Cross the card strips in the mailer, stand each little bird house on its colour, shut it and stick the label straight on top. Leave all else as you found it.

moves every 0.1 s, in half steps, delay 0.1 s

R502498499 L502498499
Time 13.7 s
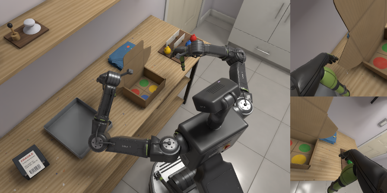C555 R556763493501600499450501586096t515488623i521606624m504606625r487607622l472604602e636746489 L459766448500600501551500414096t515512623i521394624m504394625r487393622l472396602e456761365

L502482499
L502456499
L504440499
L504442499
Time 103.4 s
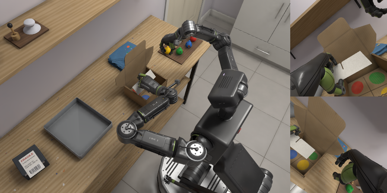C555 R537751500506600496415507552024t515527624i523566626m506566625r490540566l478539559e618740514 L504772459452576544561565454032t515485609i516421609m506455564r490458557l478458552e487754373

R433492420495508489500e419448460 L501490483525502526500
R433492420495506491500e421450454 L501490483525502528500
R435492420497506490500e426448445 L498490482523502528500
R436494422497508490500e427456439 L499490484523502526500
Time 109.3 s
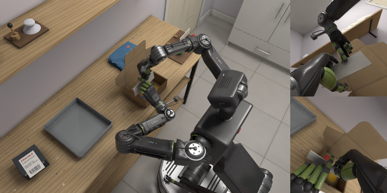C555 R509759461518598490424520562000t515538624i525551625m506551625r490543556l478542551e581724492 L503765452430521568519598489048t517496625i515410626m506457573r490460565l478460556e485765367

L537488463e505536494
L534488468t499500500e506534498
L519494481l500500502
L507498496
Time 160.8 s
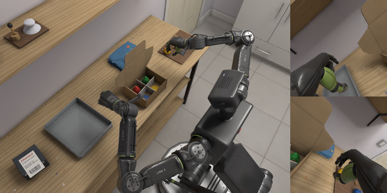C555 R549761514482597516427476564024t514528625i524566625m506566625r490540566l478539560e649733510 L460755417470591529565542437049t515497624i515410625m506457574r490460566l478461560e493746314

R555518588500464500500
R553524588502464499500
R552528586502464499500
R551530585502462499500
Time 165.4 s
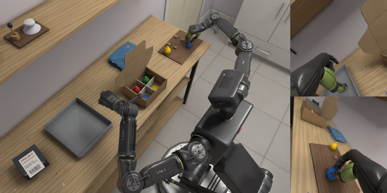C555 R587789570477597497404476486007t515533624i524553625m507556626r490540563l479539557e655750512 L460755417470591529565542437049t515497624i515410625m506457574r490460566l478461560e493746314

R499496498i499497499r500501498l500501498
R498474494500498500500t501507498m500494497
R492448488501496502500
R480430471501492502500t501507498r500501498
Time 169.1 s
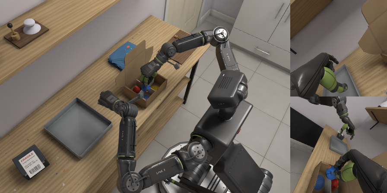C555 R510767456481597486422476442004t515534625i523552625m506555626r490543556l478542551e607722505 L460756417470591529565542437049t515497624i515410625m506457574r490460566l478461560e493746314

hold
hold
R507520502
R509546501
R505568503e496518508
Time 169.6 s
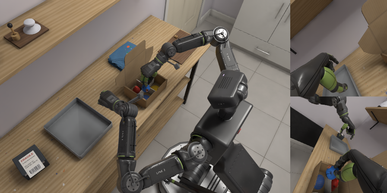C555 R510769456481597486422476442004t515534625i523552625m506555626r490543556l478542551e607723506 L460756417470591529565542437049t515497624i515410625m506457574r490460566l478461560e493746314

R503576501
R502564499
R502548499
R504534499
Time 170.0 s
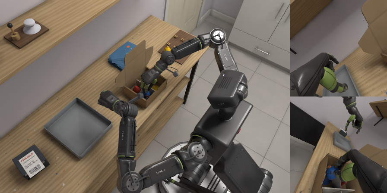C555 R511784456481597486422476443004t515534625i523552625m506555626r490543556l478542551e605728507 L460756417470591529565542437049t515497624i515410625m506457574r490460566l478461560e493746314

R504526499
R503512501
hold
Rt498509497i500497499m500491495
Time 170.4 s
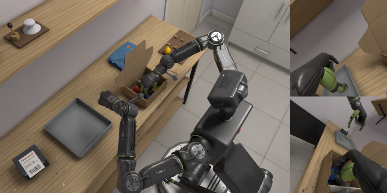C555 R511790456481597486422476442004t515534625i523552625m506555626r490543556l478542551e604731508 L460755417470591529565542437049t515497624i515410625m506457574r490460566l478461560e493746314

Rt498511497
R503502501t499508497m499492496
Rt500503499i499500500m499497499
Rt500499500i500502500m499501500
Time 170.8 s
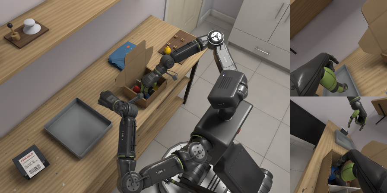C555 R511790456481597486422476442003t515535624i524551625m507555626r490543556l478542551e604731508 L460756417470591529565542437049t515497624i515410625m506457574r490460566l478461560e493746314

Rt500496500i500504500m500503500
Rt500494500i500505500m500505500
Rt500492500i501512500m500508499r500498504l501498502
Ri500512500r500499504l500499503
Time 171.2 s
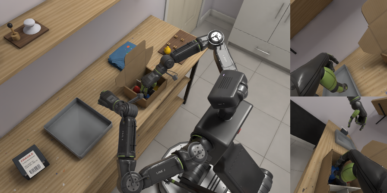C555 R511791456481597486422476442010t515532624i524555625m506558626r490543556l478542551e604731508 L460756417470591529565542437049t515497624i515410625m506457574r490460566l478461560e493746314

R502496499t500501500i500507500m501503500r500498507l501498506
Ri499501500l500500504
Rt500504500i500498500r500500504
Ri500498500m500499500r500500502l500500502
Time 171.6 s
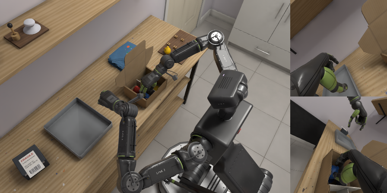C555 R511791456481597486422476442020t515529624i524565625m506564626r490541562l478540556e604731508 L460756417470591529565542437049t515497624i515410625m506457574r490460566l478461560e493746314

Rr500500502
hold
R502496499t500497500i500503500m500503500r500500502l501500501
R503482501
R506468506500502500500t500497500
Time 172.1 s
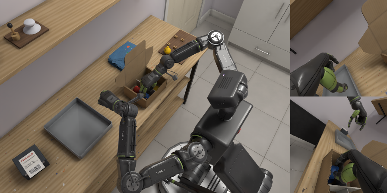C555 R511790456481597486422476442020t515530624i524564625m507564626r490541566l479540558e604731508 L460756417470591529565542437049t515497624i515410625m506457574r490460566l478461560e493746314

R515464522l500499501e524486503
R525462540501502497500
R537460564503504495500
R546460580503504495500
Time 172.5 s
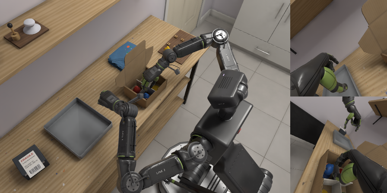C555 R514782463482598487420478444023t515528624i524566625m507566626r490541566l479539559e609728509 L460755417470591529565542437049t515497624i515410625m506457574r490460566l478461560e493746314

R550464587503506495500e563510514
R551468591503506495500e559506509
R553474590503506495500e557510507
R553482590503506495500e552514507
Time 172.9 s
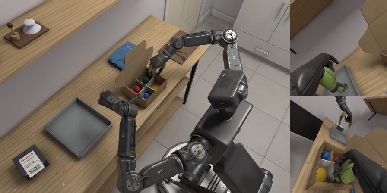C555 R525775483485598490417482447023t515528624i524566625m507566626r490541566l479539560e624731512 L460756417470591529565542437049t515497624i515410625m506457574r490460566l478461560e493746314

R552490593505506494500e544516505
R548498594504506492500e535518504
R540508596504506492500e524518503
R535514598503506495500e516516503
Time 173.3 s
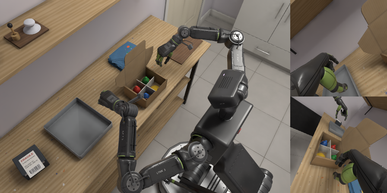C555 R536774503489599492414486451023t515528624i524566625m507566626r490541566l479539560e634735513 L460756417470591529565542437049t515497624i515410625m506457574r490460566l478461560e493746314

R529516600503508495500e503510503
R523516600505508494500
R517514602505508494500
R513512603505508494500
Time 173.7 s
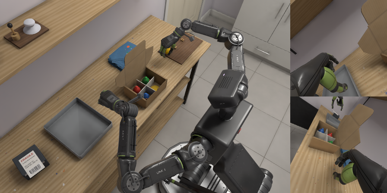C555 R543778526492600495411491455023t515528624i524566625m507566626r490541566l479539560e635738514 L460755417470591529565542437049t515497624i515410625m506457574r490460566l478461560e493746314

R513510601505508494500
R515508594503508495500e452502500
R515506575503506497500
R512504553503504497500
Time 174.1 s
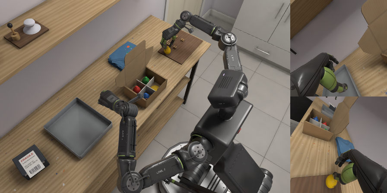C555 R546781548496600497408495460023t515528624i524566625m507566626r490541566l479539560e627740515 L460756417470591529565542437049t515497624i515410625m506457574r490460566l478461560e493746314

R508500527
hold
R502498499
hold
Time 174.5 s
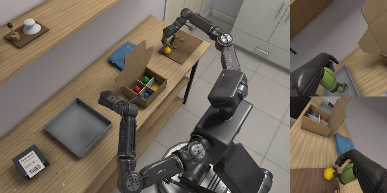C555 R547782553497600498408496461023t515528624i524566625m507566626r490541566l479539560e622740515 L460755417470591529565542437049t515497624i515410625m506457574r490460566l478461560e493746314

R502500499
R503514501
R504530501503500501500
R504534501
R502530499
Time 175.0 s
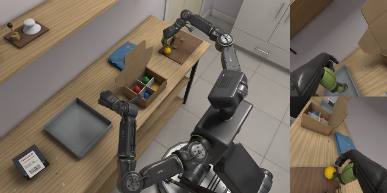C555 R548785554497600499408497461023t515528624i524566625m507566626r490541566l479539560e623742515 L460755417470591529565542437049t515497624i515410625m506457574r490460566l478461560e493746314

R502516499
hold
hold
Rt500505500i500495500m500494500
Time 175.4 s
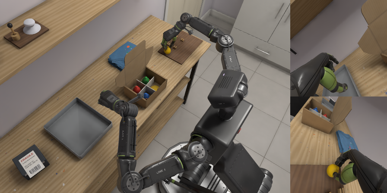C555 R548790554496600499408496461023t515528624i524566625m507566626r490541566l479539560e624744516 L460755417470591529565542437049t515497624i515410625m506457574r490460566l478461560e493746314

hold
R499498498t500505500i500495500m500494500
Rt500504500i500494500m500494499
Rt500504500i500495500m500499499
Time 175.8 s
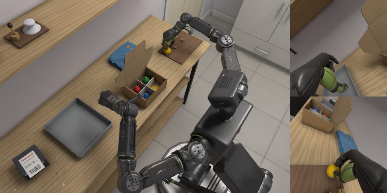C555 R548790554496600499408496461013t515532624i524561625m507560626r490541566l479539560e624744516 L460755417470591529565542437049t515497624i515410625m506457574r490460566l478461560e493746314

Rt500504500i500494500
Rt500499500i500494500
Ri500494500
Rt500505499i499498499m500498500
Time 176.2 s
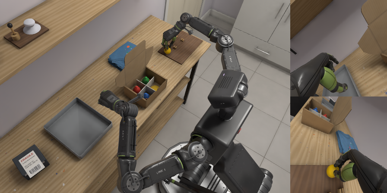C555 R548790554496600499408496461009t515533625i524555626m507560625r490541566l479539560e624744516 L460755417470591529565542437049t515497624i515410625m506457574r490460566l478461560e493746314

Rt501510497i498497498m499496499r500500497l500501498
Ri499499498m499497499l501500497
Rt501507498i499497498m500497499
Rt501507498i499495498m500495498r500500497l501501497
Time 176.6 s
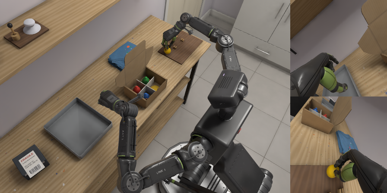C555 R548789554496600499408496461006t515536624i524555625m506559625r490541564l479539557e624744516 L460755417470591529565542437049t515497624i515410625m506457574r490460566l478461560e493746314

Rt501508498l501501498
Rr500500497l500500498
R501494497r499500497l500500498
R502474493t501510497m500494498l500500498
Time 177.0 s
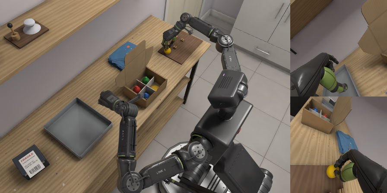C555 R548789554496600499408496461006t515536624i524554625m506559625r491541561l479540555e624744516 L460755417470591529565542437049t515497624i515410625m506457574r490460566l478461560e493746314

R499448484500502500500r500501497l500501498e505474496
R493430458r500501497l500501498e520462492
R489426432500502500500t501510497e529462493
R486434416t501511497i499495498m499494497r500501498e533468492
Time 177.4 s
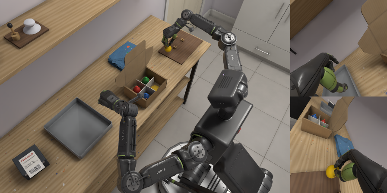C555 R547778548496600499407496462004t515537624i524553625m506558625r490541557l479541552e626739515 L460756417470591529565542437049t515497624i515410625m506457574r490460566l478461560e493746314

R484442409500502500500l500501499e531470490
R483452405m500493496r500501499e524472490
R480458403500502500500r499501499e518476490
R479466400e510476491
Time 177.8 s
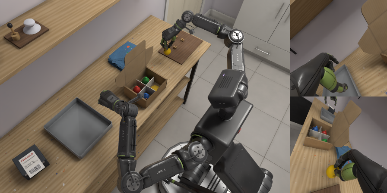C555 R543767528497600499407497464003t515537624i524553625m506558625r490542556l478542551e633732513 L460755417470591529565542437049t515497624i515410625m506457574r490460566l478461560e493746314

R477472398e501474489
R473480400t500507498i499498500m499494498e493474490
R470486398498502501500e484472488
R466494397e475470487
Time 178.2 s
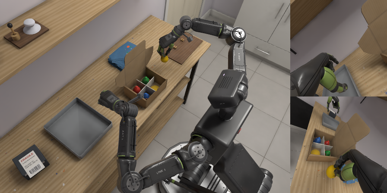C555 R536762505497600499407497464003t515537624i524553625m506558625r489543556l478542551e633726510 L460755417470591529565542437049t515497624i515410625m506457574r490460566l478461560e493746314

R465504400e469472487
R464512404e464472486
R468518410
R475520428t500509497
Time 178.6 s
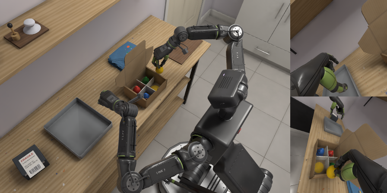C555 R528763484497600499406497465003t515537624i523553625m506558625r489543556l478542551e627720507 L460755417470591529565542437049t515497624i515410625m506457574r490460566l478461560e493746314

R487520452
R495512476t499508498
R500502494
hold
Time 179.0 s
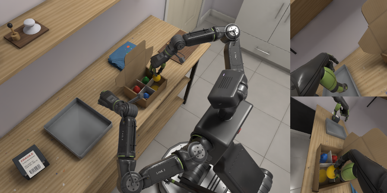C555 R525767475497600499406496465003t515537624i523553625m506558625r489543556l478542551e621717505 L460756417470591529565542437049t515497624i515410625m506457574r490460566l478461560e493746314

Rt500508497
R503502501
R502520499499500504500
R502544499499500509500e506512506
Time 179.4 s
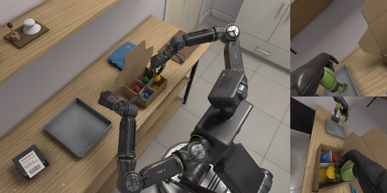C555 R525768475496600499407496465003t514537624i523553625m506558625r489543556l478542551e621717505 L460756417470591529565542437049t515497624i515410625m506457574r490460566l478461560e493746314

R502564499
R502574499
R500564500
R500548500
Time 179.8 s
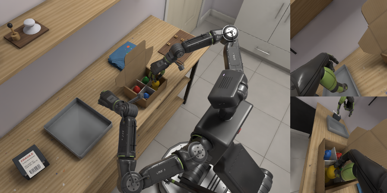C555 R525783474493600498407493465003t514537624i523553625m506558625r489543556l478542551e621721508 L460756417470591529565542437049t515497624i515410625m506457574r490460566l478461560e493746314

R502534499e492506502
R504526499e496502501
R504512499e497500499
hold
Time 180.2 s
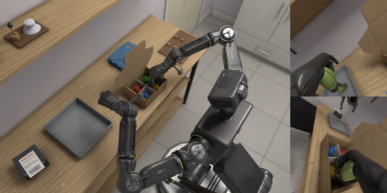C555 R525790474493600498407492465003t514537624i523553625m506558625r489543556l478542551e619723508 L460756417470591529565542437049t515497624i515410625m506457574r490460566l478461560e493746314

hold
hold
Rt500504499i500499500m500497499
Rt500499500i500499500m500499500
Rt500498500i500502500m500502500
